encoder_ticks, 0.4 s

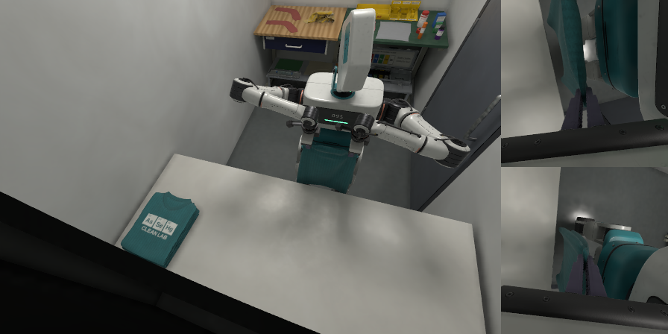R joints 132 33 -105 131 -42 77 -4, 215 -102 258, -24 0 -97, -97 0 24, 7. L joints 105 33 -78 130 126 -94 11, 216 98 259, -24 0 -97, -97 0 24, 8. Torso joints 370. Base. Camera 1027 -7 1218, -52 -28 -81, -33 94 -11
3548,2427,856,3536,1565,2923,1997,7,3240,2423,1159,3530,3484,977,2174,8,370,0,0,2048

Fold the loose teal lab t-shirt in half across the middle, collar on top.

3499,2418,812,3490,1500,2917,1956,5,3204,2432,1112,3484,3414,974,2104,5,370,0,0,2048
